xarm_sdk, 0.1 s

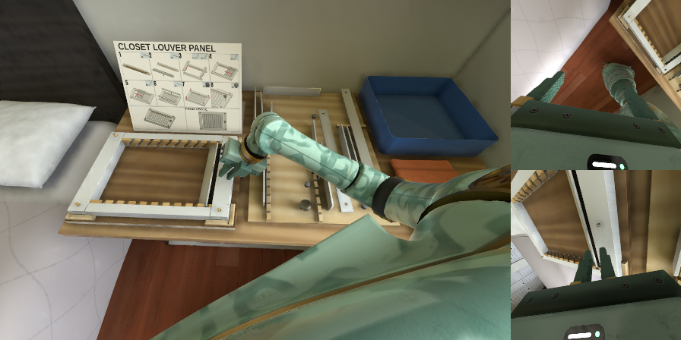R 450 -116 881, 29 48 -83, -42 -71 -56, 15. L 392 413 1248, 0 0 -100, 0 -100 0, 110. Base. Head -28 56. Camera 118 -33 1394, 49 -26 -83, -47 -88 0
right.set_servo_cartesian([449.6, -115.8, 880.9, -145.6, -0.4, -30.6])
right.set_gripper_position(114)
left.set_servo_cartesian([391.6, 412.9, 1247.8, -179.9, 0.1, 0.0])
left.set_gripper_position(850)
base.move(0.0, 0.0, 0.0)
head.move(-27.9, 56.1)

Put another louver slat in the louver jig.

right.set_servo_cartesian([441.3, -141.1, 880.3, -154.2, -0.3, -30.0])
left.set_servo_cartesian([391.9, 412.9, 1247.7, -179.9, 0.1, 0.0])
